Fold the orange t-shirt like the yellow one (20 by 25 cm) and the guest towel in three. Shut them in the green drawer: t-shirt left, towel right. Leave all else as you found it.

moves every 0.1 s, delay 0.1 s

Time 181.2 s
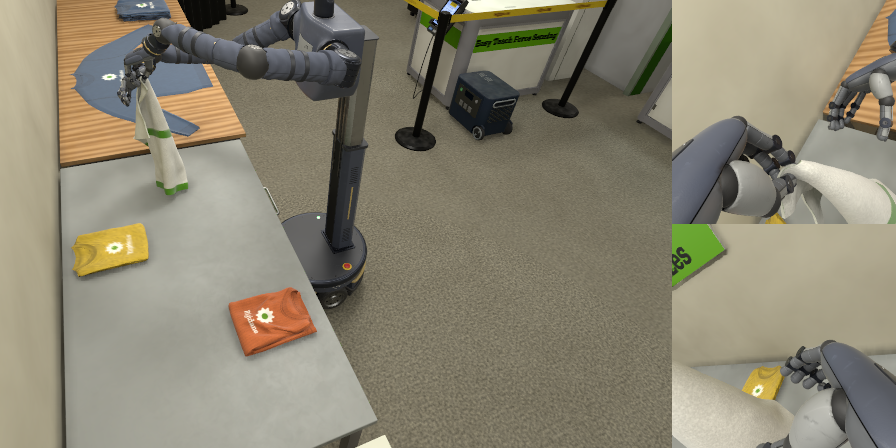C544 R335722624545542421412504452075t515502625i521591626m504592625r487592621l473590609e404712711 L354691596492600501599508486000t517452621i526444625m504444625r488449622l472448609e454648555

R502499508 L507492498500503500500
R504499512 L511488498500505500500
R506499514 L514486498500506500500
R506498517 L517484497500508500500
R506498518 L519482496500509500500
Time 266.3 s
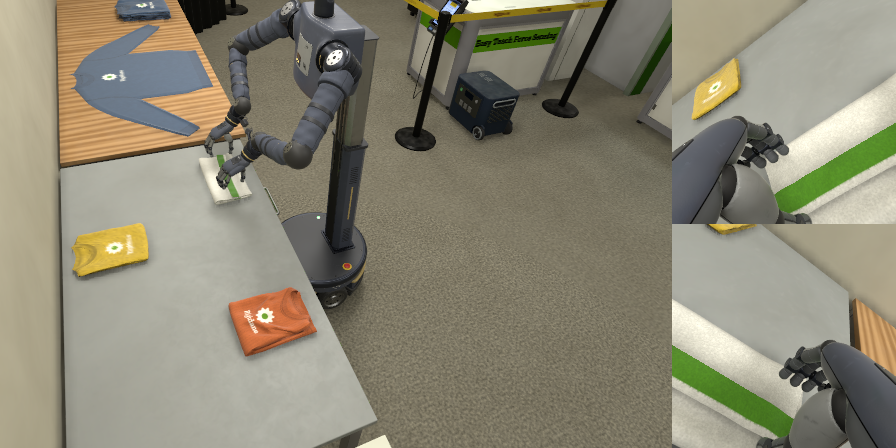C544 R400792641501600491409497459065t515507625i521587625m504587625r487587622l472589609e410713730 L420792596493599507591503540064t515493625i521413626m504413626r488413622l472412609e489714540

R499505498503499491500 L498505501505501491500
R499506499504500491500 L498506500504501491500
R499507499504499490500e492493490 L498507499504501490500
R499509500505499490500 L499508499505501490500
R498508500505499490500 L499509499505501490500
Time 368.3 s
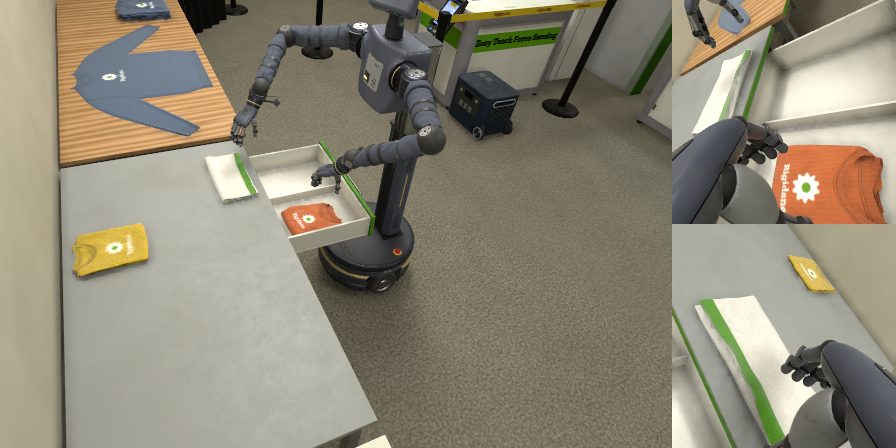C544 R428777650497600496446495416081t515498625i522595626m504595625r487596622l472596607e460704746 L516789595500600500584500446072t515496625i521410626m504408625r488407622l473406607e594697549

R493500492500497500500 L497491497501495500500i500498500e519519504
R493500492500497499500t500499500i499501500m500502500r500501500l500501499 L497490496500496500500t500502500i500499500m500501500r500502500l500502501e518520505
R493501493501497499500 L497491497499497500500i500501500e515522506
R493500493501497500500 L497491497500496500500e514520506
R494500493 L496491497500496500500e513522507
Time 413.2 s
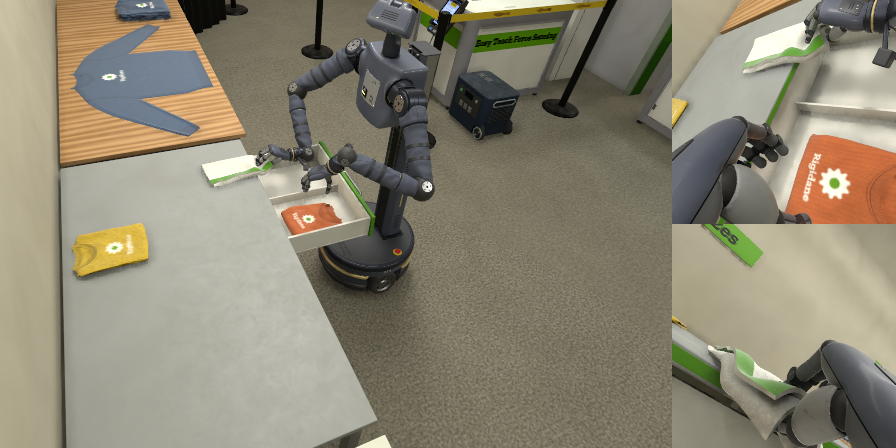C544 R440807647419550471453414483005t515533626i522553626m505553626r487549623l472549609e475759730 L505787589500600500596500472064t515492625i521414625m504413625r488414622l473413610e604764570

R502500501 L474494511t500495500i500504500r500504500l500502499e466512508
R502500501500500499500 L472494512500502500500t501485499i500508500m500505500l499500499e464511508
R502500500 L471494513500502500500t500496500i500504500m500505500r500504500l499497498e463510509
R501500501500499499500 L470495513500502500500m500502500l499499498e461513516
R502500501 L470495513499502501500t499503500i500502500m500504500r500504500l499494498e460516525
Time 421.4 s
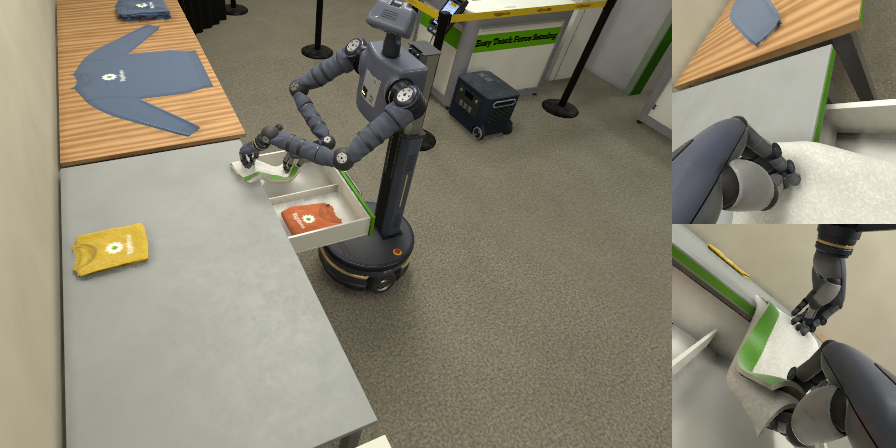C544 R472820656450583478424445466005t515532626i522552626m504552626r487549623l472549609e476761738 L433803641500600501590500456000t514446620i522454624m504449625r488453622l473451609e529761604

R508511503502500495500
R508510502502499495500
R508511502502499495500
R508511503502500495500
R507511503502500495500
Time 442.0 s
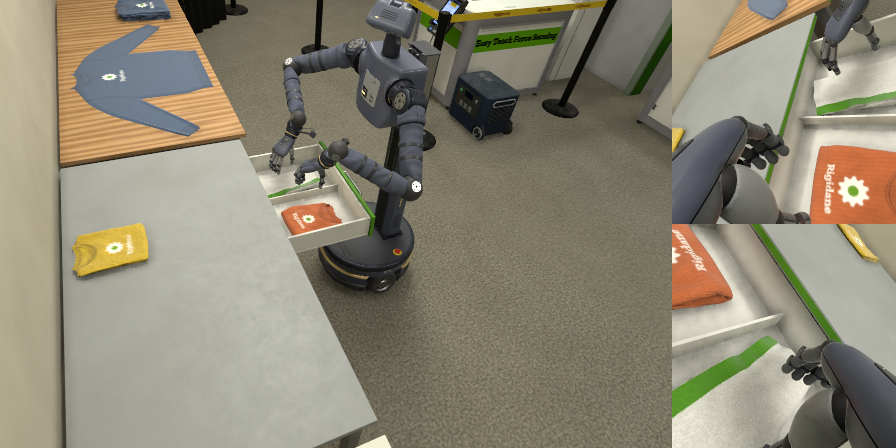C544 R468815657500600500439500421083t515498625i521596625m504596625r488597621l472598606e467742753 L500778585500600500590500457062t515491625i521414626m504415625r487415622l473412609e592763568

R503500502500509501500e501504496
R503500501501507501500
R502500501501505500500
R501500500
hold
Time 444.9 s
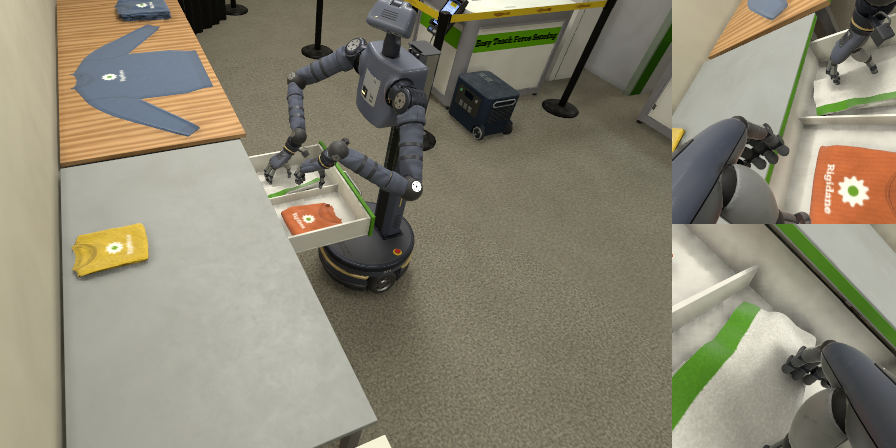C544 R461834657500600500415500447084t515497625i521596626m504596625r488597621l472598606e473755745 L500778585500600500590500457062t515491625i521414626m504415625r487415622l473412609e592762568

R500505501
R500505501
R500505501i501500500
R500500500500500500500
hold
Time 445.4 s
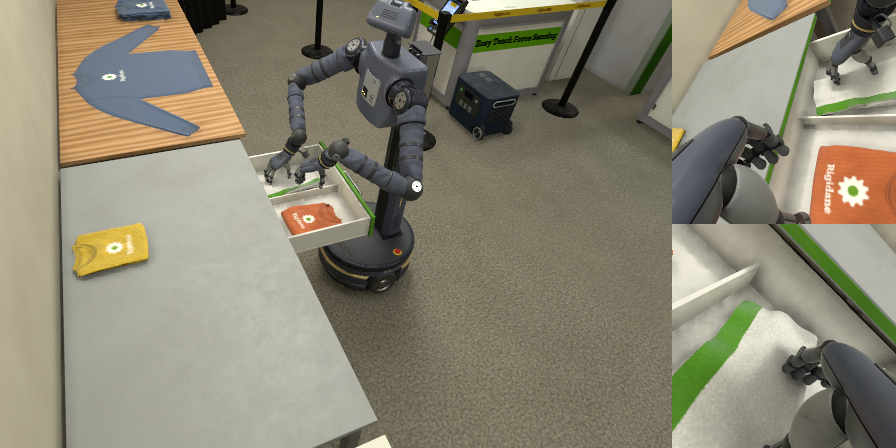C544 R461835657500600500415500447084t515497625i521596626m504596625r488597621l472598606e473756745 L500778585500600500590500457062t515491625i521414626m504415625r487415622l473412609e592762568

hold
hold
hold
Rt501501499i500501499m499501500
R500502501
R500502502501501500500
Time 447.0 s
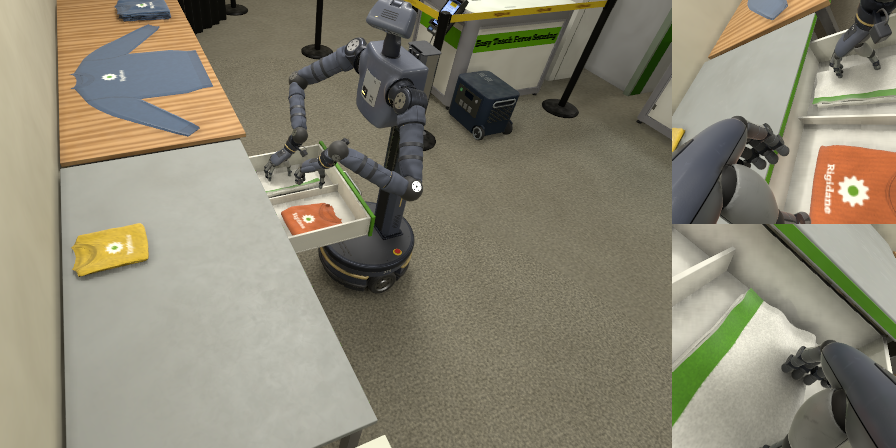C544 R460834663500600500409500458084t516498624i521597626m504597625r488597621l472598606e475757749 L500778585500600500590500457062t515491625i521414626m504415625r487415622l473412609e592762568

R500501505
Rm500499500
R499502502501501499500
hold
Ri500499499
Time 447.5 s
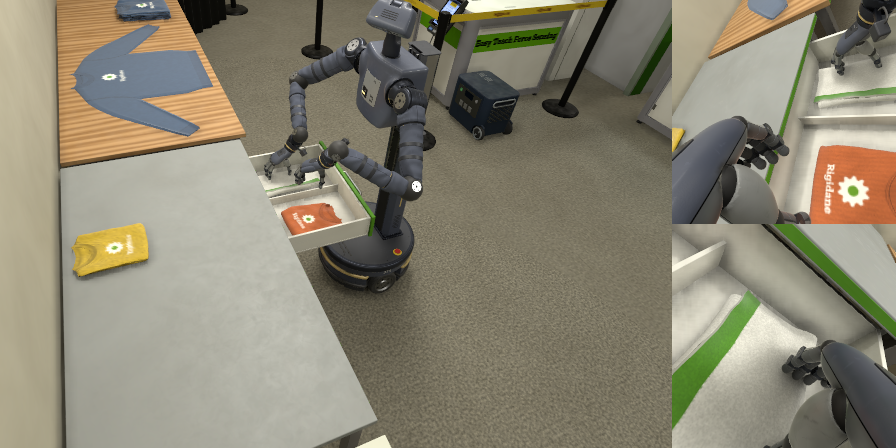C544 R460834664500600500408501461084t515497624i521596626m504596625r488597621l472598606e475757750 L500778585500600500590500457062t515491625i521414626m504415625r487415622l473412609e592762568

R500501501
R500497501500500500500t500501500e499494500 L500495500e500495500
R500489501e499486500 L500487500e500487500
R500480501i500500501e500480500 L500479500e500480500
R500475500e500477500 L500476501e499477500
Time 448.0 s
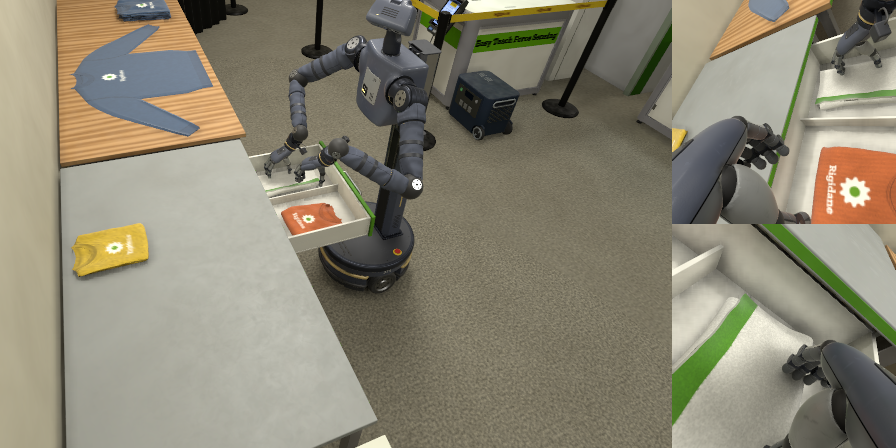C544 R460831665500600501408501461083t515498624i521596625m504596625r488597621l472598606e475754750 L500774585500600500590500457062t515491625i521414626m504415625r487415622l473412609e592760568

R500476500e500477500 L500476501e499477500
R500480500m500501500e500479499 L500481500e501479501
R500488500e500486499 L500489500e502486501
hold
hold
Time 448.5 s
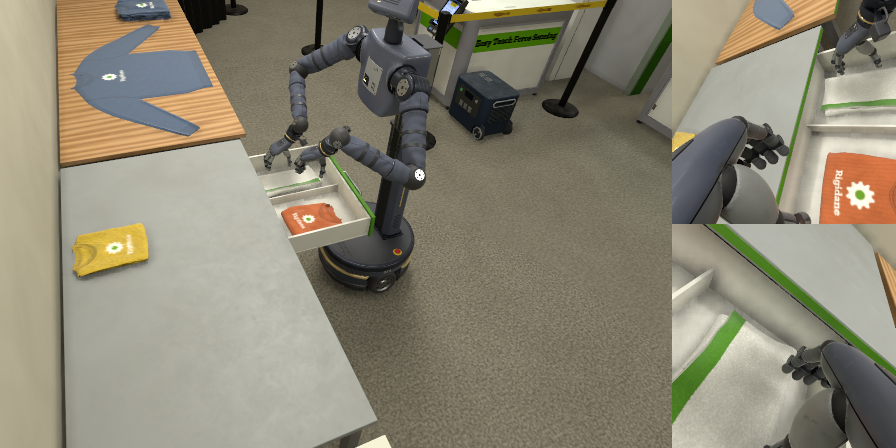C544 R460821665500600501408501461083t515498624i521596625m504596625r488597621l472598606e475743750 L500764585500600500590500457062t515491625i521414626m504415625r487415622l473412609e592749568

hold
hold
hold
R504493501499500501500t500503500i500499500m500499500r500499500l500499501
R510486502499500503500t500508501i500496501m500498500r500496500l500497501
R517479504498499505500t500502500i500499500m500499500
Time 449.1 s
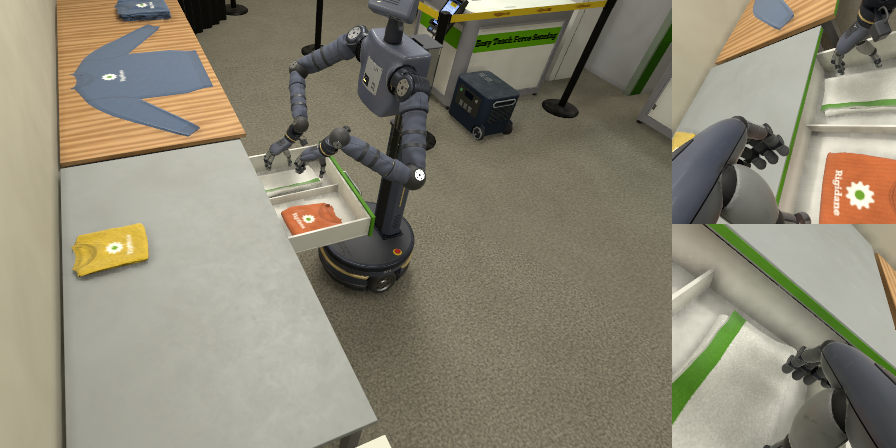C544 R460820665500600500408500461082t515499624i521596625m504596625r488597621l472597606e475743750 L500764585500600500590500457062t515491625i521414626m504415625r487415622l473412609e592749568

R521475504497499506500t500509500i500495500m500497500r500495500l500496502
R525476504497499506500t500500499i500500499m500497500
R528480503497499506500t500502500i500497500m500495500r500495500l501495502e503503503
R530484502497500506500t500501500i500496500m500495500e504506499
R532486501497500506500t500504500m500495500r500495500l500496501e506510495
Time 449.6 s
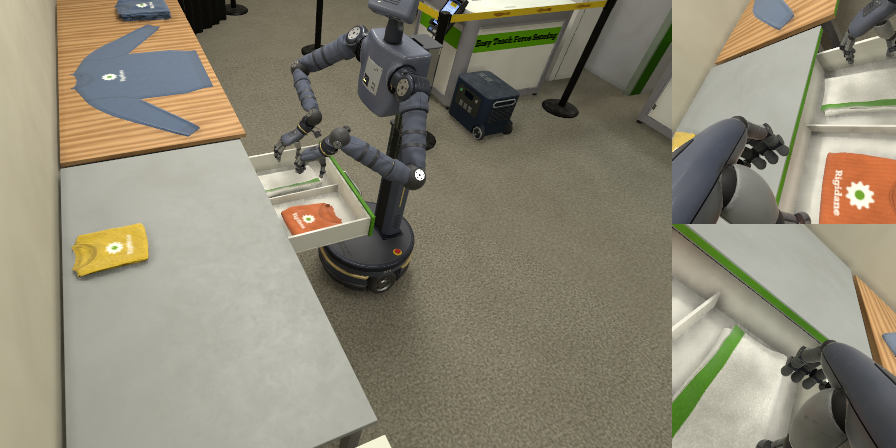C544 R472809667490599495409488460072t515505624i521592625m504592625r488590621l472591609e476744755 L500764585500600500590500457062t515491625i521414626m504415625r487415622l473412609e592749568

R533489499498500506500i501496500m500495500l500497500
R532492498498500506500t500503500i501496500m500495500r500496500l500497500
R527495498498500504500t500503500i500496500m500496500
R521498498499500503500t500507500m500498500
R511500499t500501500m500499500
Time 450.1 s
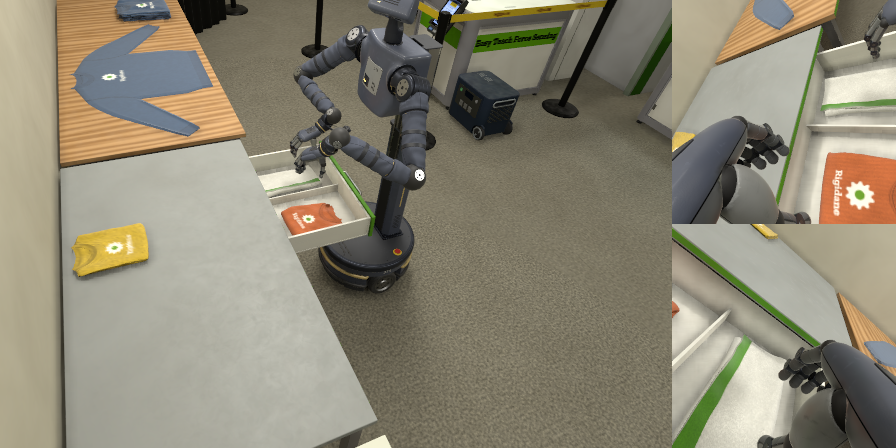C544 R487803666479597490411477461059t515510625i521584626m504584625r488584621l473586609e481751751 L500764585500600500590500457062t515491625i521414626m504415625r487415622l473412609e592749568

hold
hold
R500500500
R501500500r499499500l500499500
R506500499499500502500t500505500i500498500m500499500
R513500498498500503500t500503500i500497500m500497500r500497500l500498500
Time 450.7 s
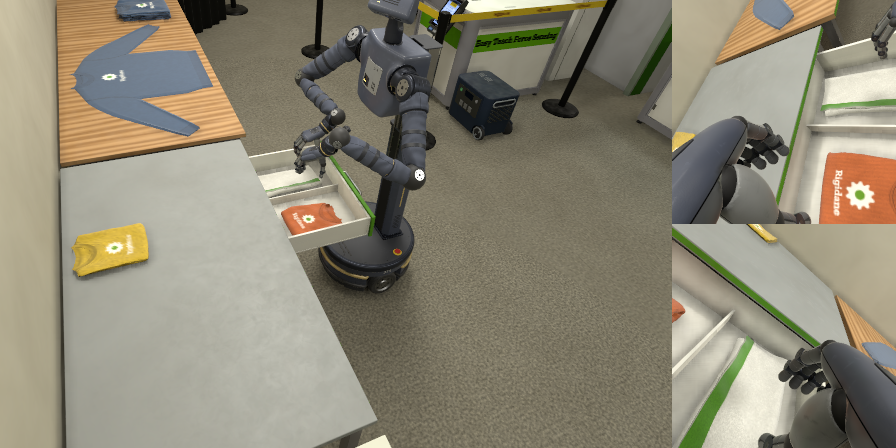C544 R490803666478597490411476461057t515511625i521583626m504583625r488583621l473585609e482753749 L500764585500600500590500457062t515491625i521414626m504415625r487415622l473412609e592749568

R519500498498500504500t500504500m500498500l500498500e507509489
R524500497498499505500t501511498i500494499m500496499r500496500l500496500
R530501496498499506500t500502500i500499500m500499500
R535501495497500507500t500508499i500495500m500496500r500495500l500495500e525524485
R538501494497500507500t500499500i500497500r500497500l500498500e535528489
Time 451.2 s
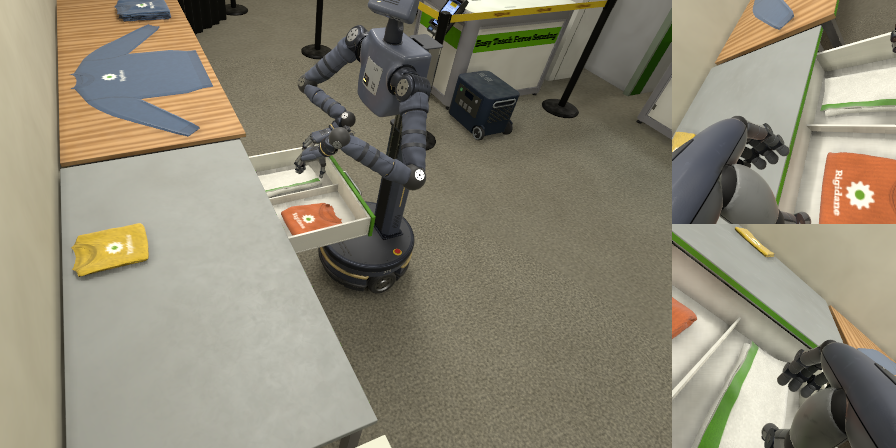C544 R501803664470595486414467461043t515520624i521578625m504579625r487579621l473581609e487759744 L500764585500600500590500457062t515491625i521414626m504415625r487415622l473412609e592749568

R540501494497500507500t500502500i500495500m500495500r500495500l500496500e542529494
R541502494497500507500i500496500m500495500l500496500e547528496
R542503493497500507500t500502501i500495500m500495500r500495500e549525497
R542504493497500507500t500503500m500495500l500496500e551521498
R541505494497500506500t500506499i500497499m500499499r500496500l500496500e551517500
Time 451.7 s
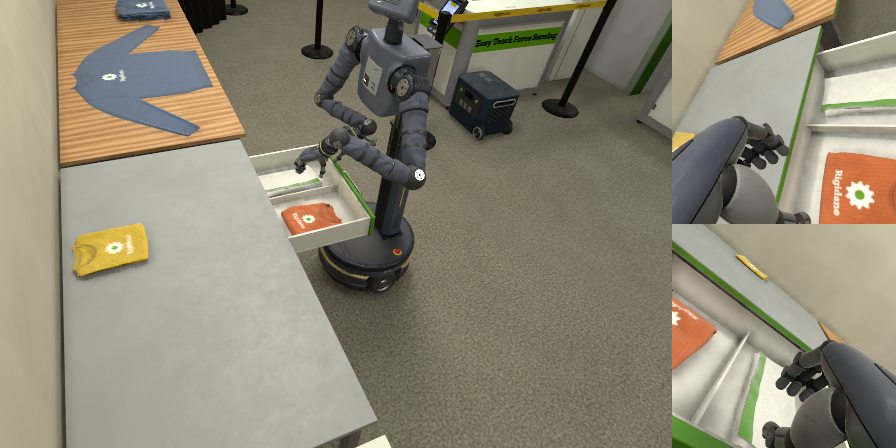C544 R519803661459590482418456463036t515522624i521572625m504573625r487573621l473575609e509773740 L500764585500600500590500457062t515491625i521414626m504415625r487415622l473412609e592749568

R541508496498500504500t500502500i500498500m500497500l500498500e551513504
R539512497498500502500t500504500i500498500m500499500l500498500e550509507
R534518499499500502500t501510498i500494499m500497500e546505510 L500499500
R526523501t500501500i500499500m500499500e540502511
R516525503499500501500t500507498i500497499m500497499e530499511
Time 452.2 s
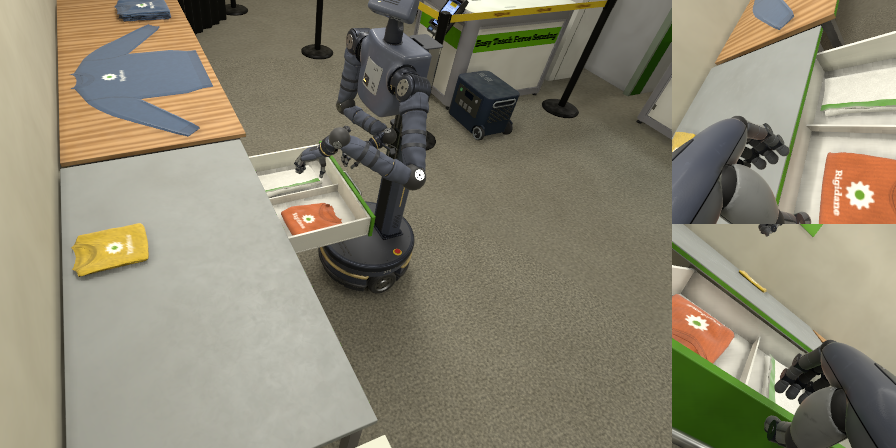C544 R542809658452585479422447466023t516530624i521566625m504569625r487568621l472570609e536779742 L500764585500600500590500457062t515491625i521414626m504415625r487415622l473412609e592749568

R508525502t499494501i500502501m500500501e521498509
R503523501499499501500t499495501m500500501e516498507
R502519501
R501510501
R500503500
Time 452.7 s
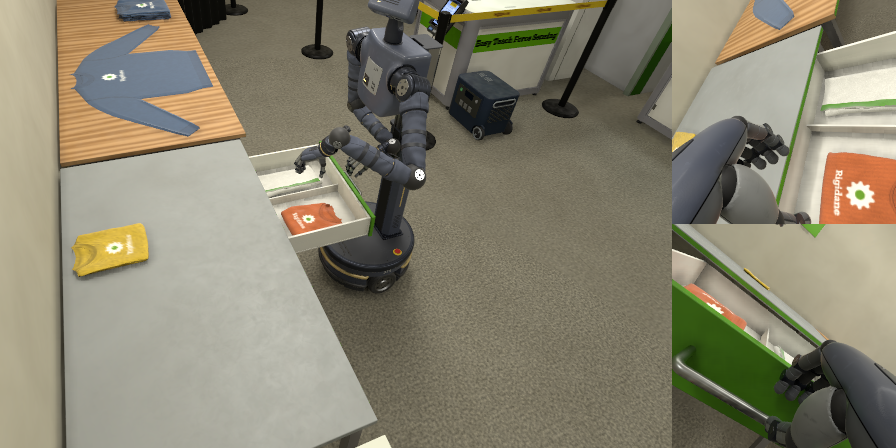C544 R547821659450584478424445466025t515527624i521567625m504567626r487568621l472570609e547779746 L500764585500600500590500457062t515491625i521414626m504415625r487415622l473412609e592749568

hold
hold
R499503500
R498508499m500499500r500499500l500499500
R496511498
R495512498500501500500r500498500l500498500
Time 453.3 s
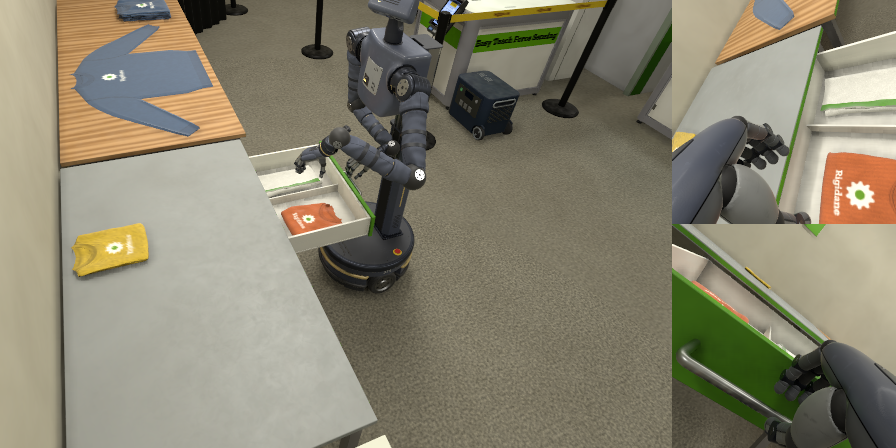C544 R546824659450584478424445466026t515527624i521567625m504567626r487568621l472570609e547779745 L500764585500600500590500457062t515491625i521414626m504415625r487415622l473412609e592749568

R495511498t501504499i500497499m500499499
R496509498t500501500i500499500m500499500
R498505499t501503500i500498500m500499500
Rt501506499i500497500m500498500
Rt500499500i500501500m500501500
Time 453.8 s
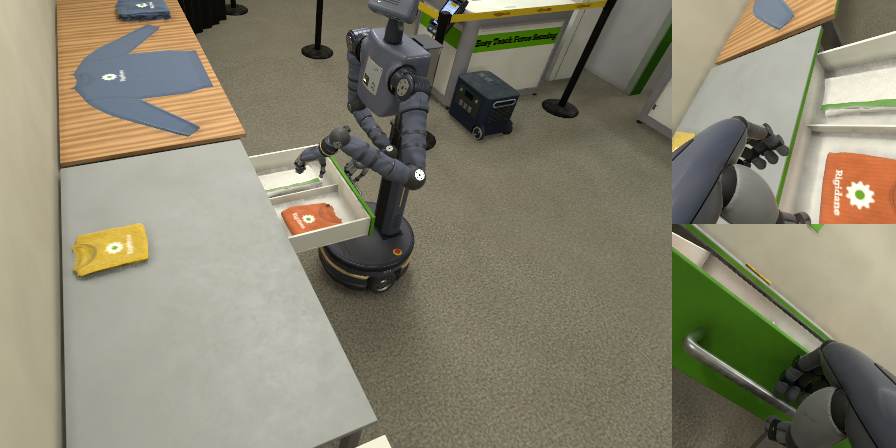C544 R544829658450584478423445466022t515528624i521565625m504566625r487566621l472568610e547779743 L500764585500600500590500457062t515491625i521414626m504415625r487415622l473412609e592749568

Ri500502500m500501500
Rt499500501i500497500m500496500r500497500l500495500
Rr500496500
Rt500504500i500496500m500495500r500496500l500495500
Rt500501500i501500500m500499500r500497500
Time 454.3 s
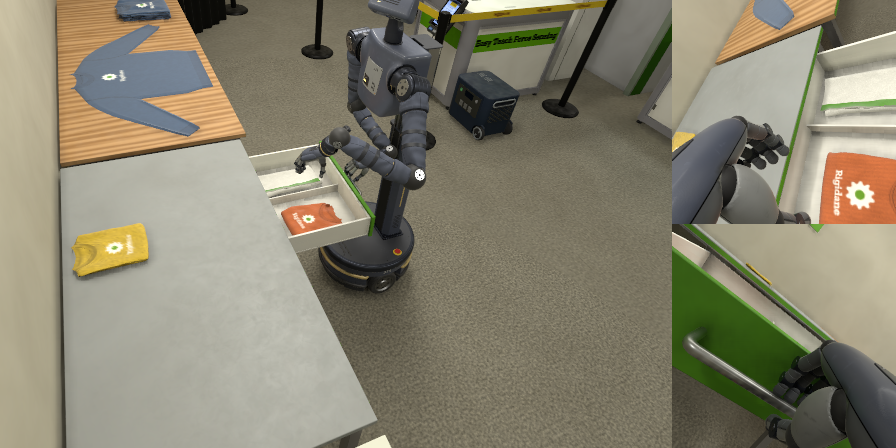C544 R544829658450584478423445466017t515530624i521562625m504562625r487564621l472564610e547779743 L500764585500600500590500457062t515491625i521414626m504415625r487415622l473412609e592749568

Rt501506498i500497499m500498499
Rt500502500i500498500m500499500
Rt500504499i500498500m500499500r500499500
Rt501509498i500496499m500497499
Rt502516494i499491497m500494498r500494500l500495500
Rt503525489i499486495m500492497
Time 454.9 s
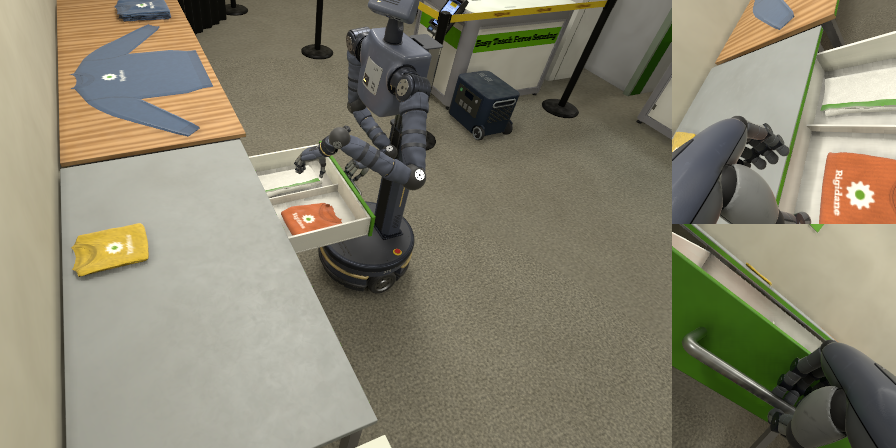C544 R544829658450584478423445466008t515536623i521559625m504559625r487561621l472562610e547779743 L500764585500600500590500457062t515491625i521414626m504415625r487415622l473412609e592749568

R500500500t503527487i499485494m500491496r501495498
Rt503527487r501493497l500498500
Ri500486494m501491496
Ri500485494r501494498l501497499
Rt503527487
Ri498486494
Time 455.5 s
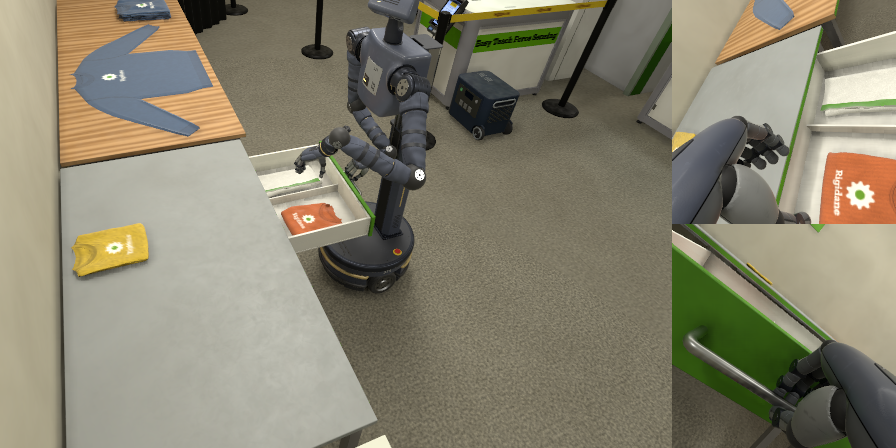C544 R544829658450584478423445466003t516539623i522556624m504557624r488559622l472556609e547779743 L500764585500600500590500457062t515491625i521414626m504415625r487415622l473412609e592749568

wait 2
R498499499
R494499497
R489499495499500501500
R485498493499500502500m500494498r500495498
R481498492
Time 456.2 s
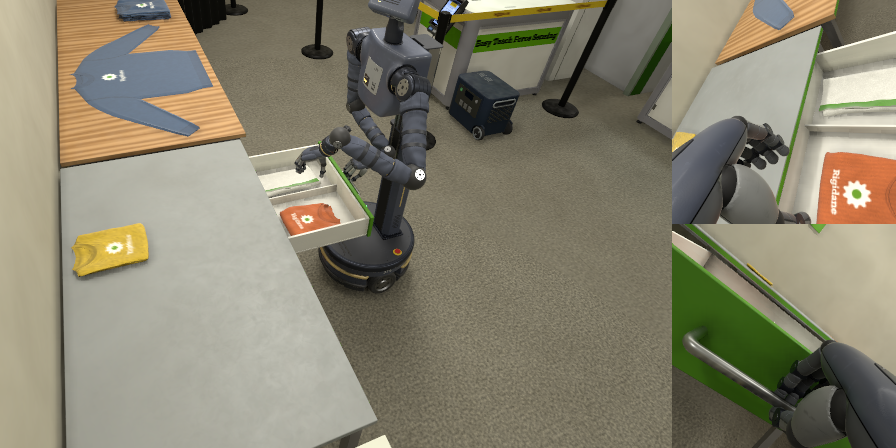C544 R542829657450583478424445465002t515538623i520555624m504556624r488558622l472555609e546779743 L500764585500600500590500457062t515491625i521414626m504415625r487415622l473412609e592749568

R479498491498501502500
R477498490i500488495
R477498490498500502500t503528486
R476498490498500502500e485501494
R476498490499501502500e486500493
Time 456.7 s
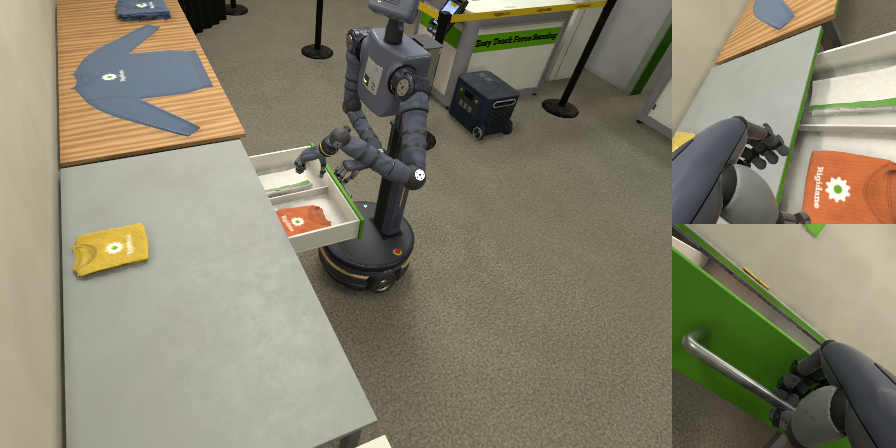C544 R531829652447581476426442466002t515538623i521555624m504555625r487557621l472555609e541780741 L500764585500600500590500457062t515491625i521414626m504415625r487415622l473412609e592749568

R476498490499501502500l499500500e488500493
R476498490498501502500e488500494
R476498490498500502500l500499500
R476498490499500502500
R476498490499501502500
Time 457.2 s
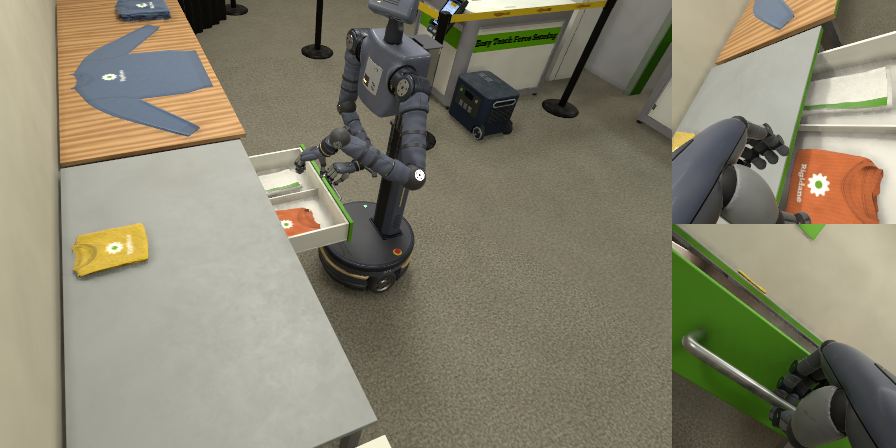C544 R520829647445580475428439467001t515538623i521555624m504555625r487557621l472555609e535780738 L500764585500600500590500457062t515491625i521414626m504415625r487415622l473412609e592749568

R476498490498501502500r501495498
R476498491498500502500i499489495
R476498491499500502500
R476498490499501502500
R475498490498501502500
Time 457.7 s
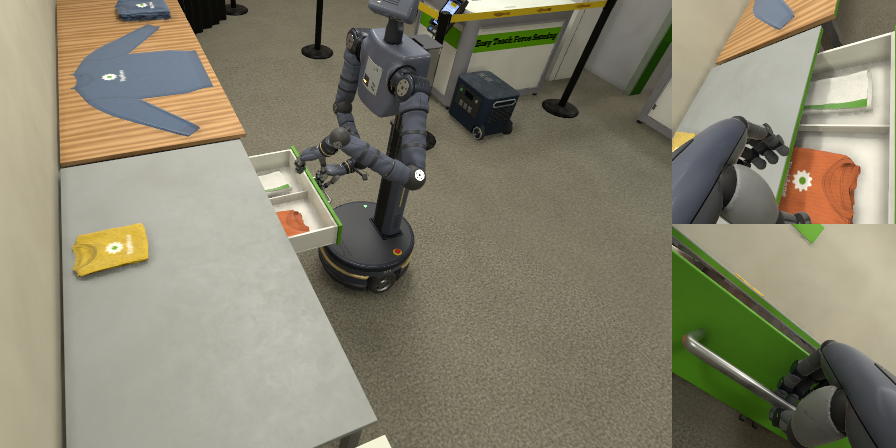C544 R509829642442577474430437468001t515539623i520555624m504555625r488557621l472555609e530779735 L500764585500600500590500457062t515491625i521414626m504415625r487415622l473412609e592749568

R475498491498501502500
R476498491499501502500e487497491
R476498491499501502500
R475498491498500502500
R475498491
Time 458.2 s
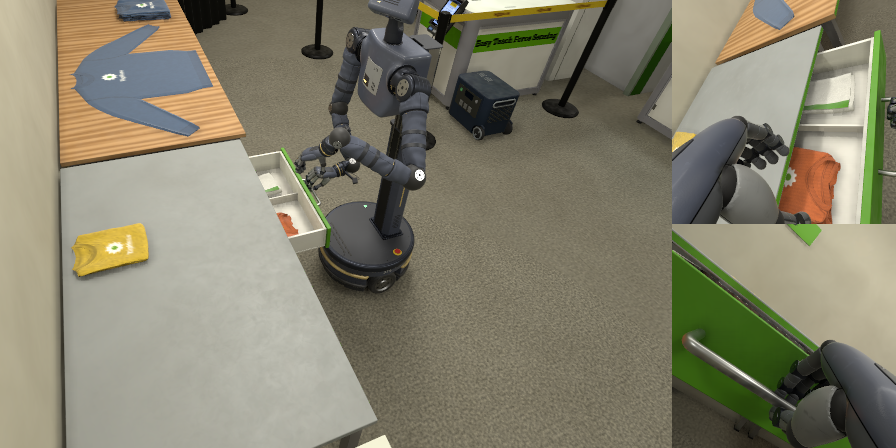C544 R497829636440575473432434469001t515539623i520554624m504555624r488557621l472555609e525778730 L500764585500600500590500457062t515491625i521414626m504415625r487415622l473412609e592749568

R475498491499501501500
R475498491499501501500t503527487
R475498491499501502500i500490496
R476498491
R475498491
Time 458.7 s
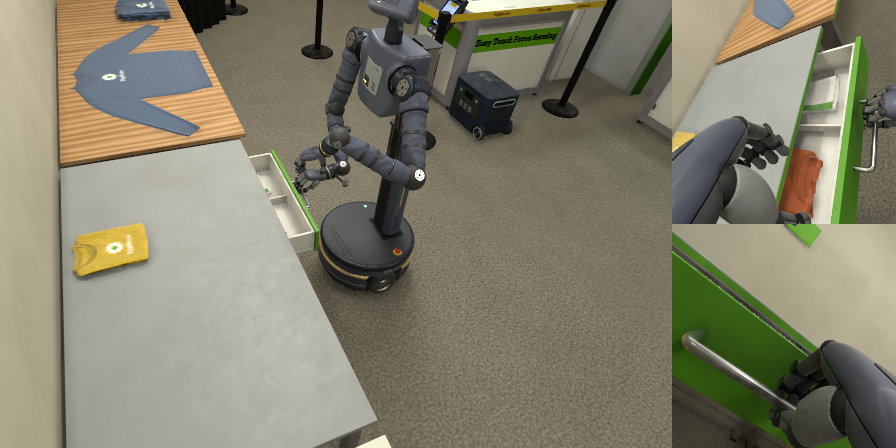C544 R486829631438574473433432469001t515539623i521554624m504555624r488557621l472555609e520777725 L500764585500600500590500457062t515491625i521414626m504415625r487415622l473412609e592749568

R475498491498500501500
R475497491
R475497492
R475498491e489493488
R476498492r500495497e489493487
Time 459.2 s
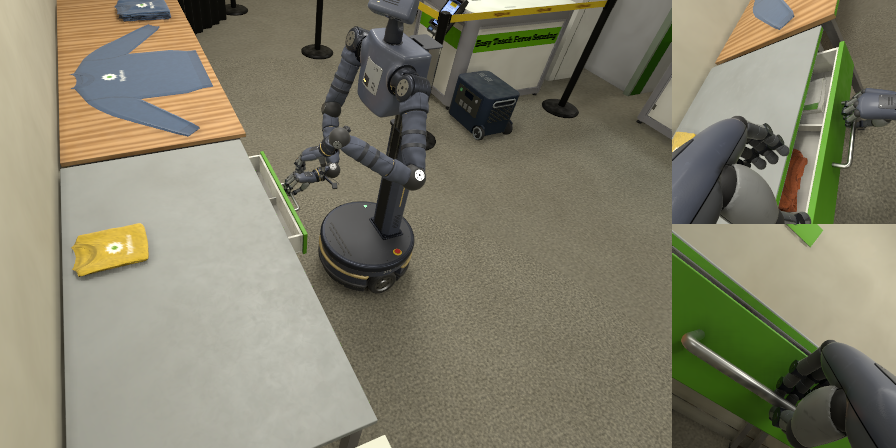C544 R474829626438573472434431470001t516539623i521554624m504555624r488557621l472555609e516775720 L500764585500600500590500457062t515491625i521414626m504415625r487415622l473412609e592749568

R477498492499501501500
R480498493t502527487
R482497495r500496498
R485497496
R487497497
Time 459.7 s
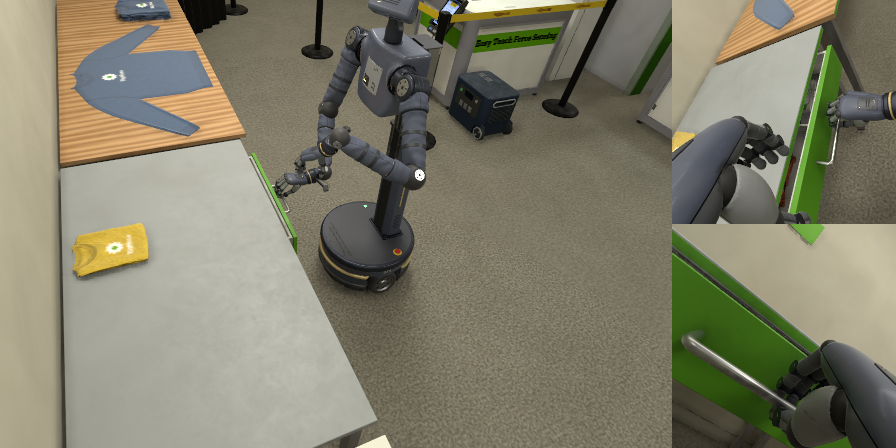C544 R465829622437572472434431470000t515539623i521554624m504554624r487557621l472555609e513772714 L500764585500600500590500457062t515491625i521414626m504415625r487415622l473412609e592749568

hold
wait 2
R497498502
R496498501i499491497
R494497500e493497498
R493497500i499491496e491496497
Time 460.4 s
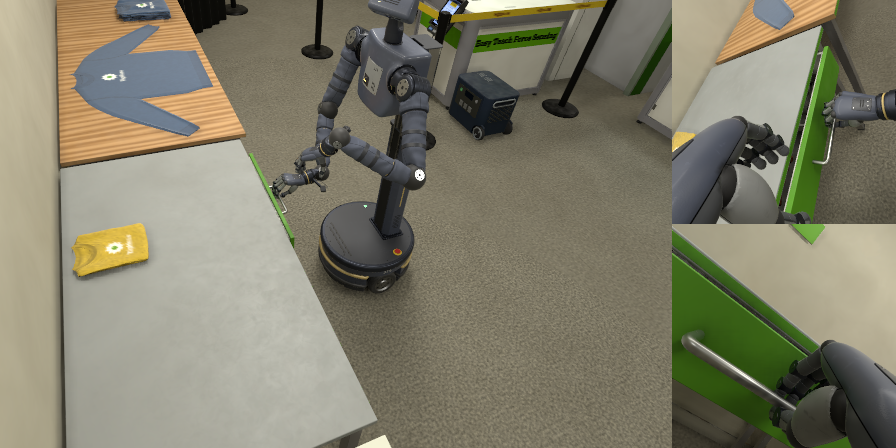C544 R463829621437572472434431470000t515539623i521554624m504554624r487557621l472555609e512771712 L500764585500600500590500457062t515491625i521414626m504415625r487415622l473412609e592749568

R492497500e492496497
R492497500e495496497
R492497500e496497498
R492497500
R492497500
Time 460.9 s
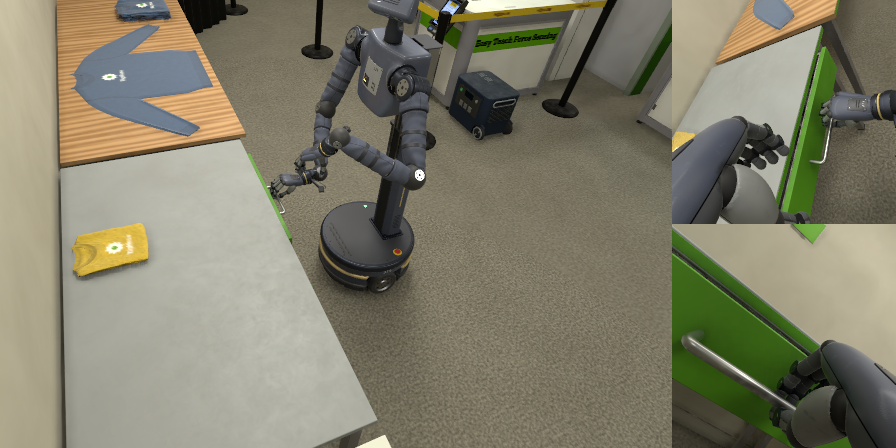C544 R461829620437572472434431470000t515539623i520554624m504554624r487557621l472555609e509769710 L500764585500600500590500457062t515491625i521414626m504415625r487415622l473412609e592749568

R492497500
R492497501
R493497501
R492497501
R492497500l499498500
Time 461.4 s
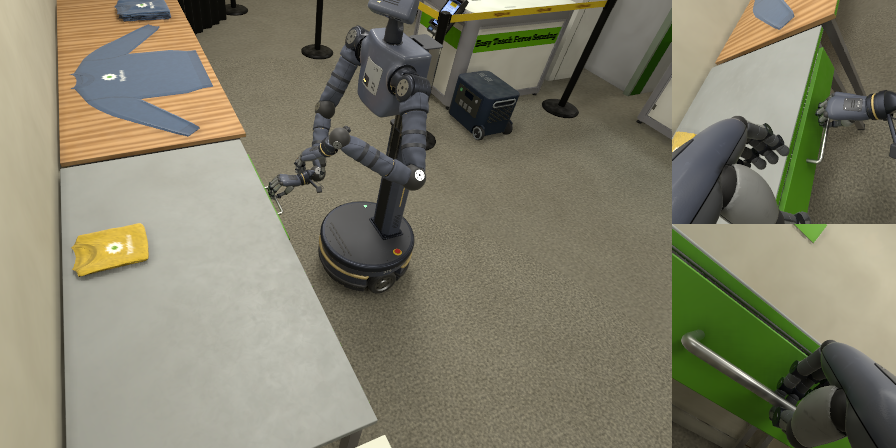C544 R459829619437572472434431470000t515539623i520554624m504554624r487557621l472555609e509769708 L500764585500600500590500457062t515491625i521414626m504415625r487415622l473412609e592749568

R492497500
R492497501
R492497501l500499499
R492497501
R491497501
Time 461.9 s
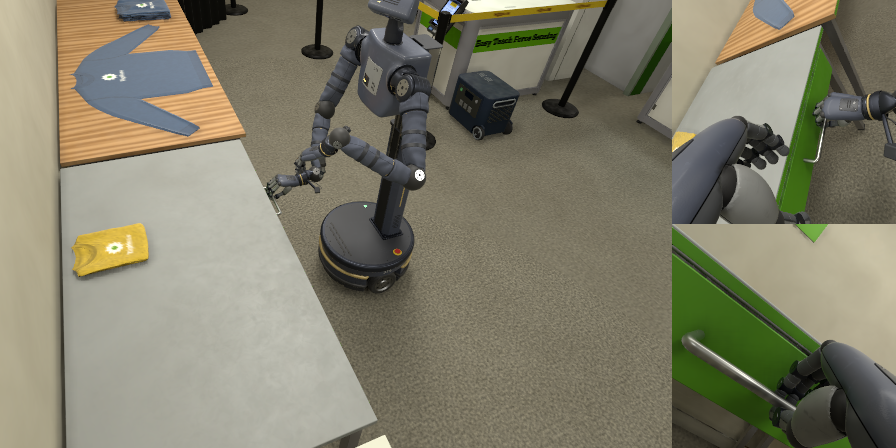C544 R456829618437572472434431470000t515539623i520554624m504554624r487557621l472555609e508768707 L500764585500600500590500457062t515491625i521414626m504415625r487415622l473412609e592749568

R491496501t502527487i500492497l499498500
R492496501
hold
R494496502
Rl500499500
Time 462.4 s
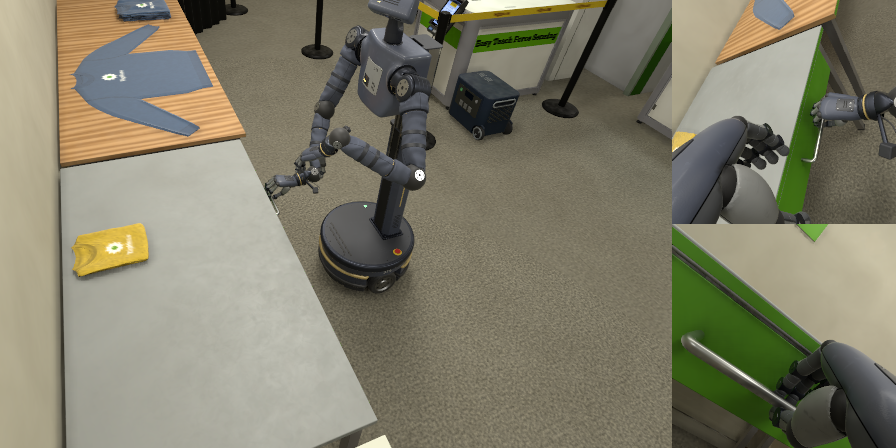C544 R455829617437572472434431470000t515539623i521554624m504554624r487557620l472555609e508767706 L500764585500600500590500457062t515491625i521414626m504415625r487415622l473412609e592749568

hold
R500500501500500500500
Rm500497498
hold
Rm501495497
R500500500500500500500
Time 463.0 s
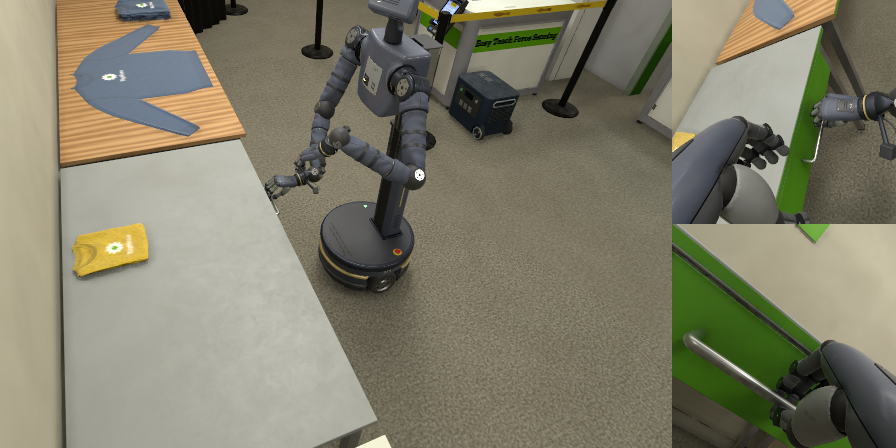C544 R455829617437572472434431469000t515540622i521554624m504555624r487557621l472556610e508767705 L500764585500600500590500457062t515491625i521414626m504415625r487415622l473412609e592749568

Rm500495498
Rl500498499
Rr501495498
Ri499491496l500497499
Rt501520491i499494497m501497498r501496498
Rt500515494i500497499m501499499r501497499
R498498501t500507498i500498500m500499500r500498499l500499500
R495496502498501500500t500499500i501500500m499500500r500501500l500501500
